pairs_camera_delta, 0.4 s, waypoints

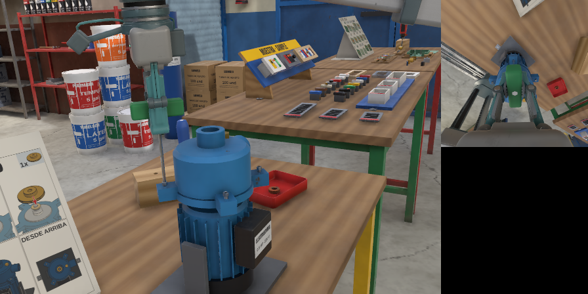R -92 -39 608, 6 94 34, -26 -32 91, 20. Base. Camera 451, -5 -95 -31

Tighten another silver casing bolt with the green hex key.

position x=-1 y=-8 z=-3 rotation rx=+0.5 ry=+9.7 rz=+3.3 grip=-8 | base forward=+0 left=+0 turn_left=+0.0
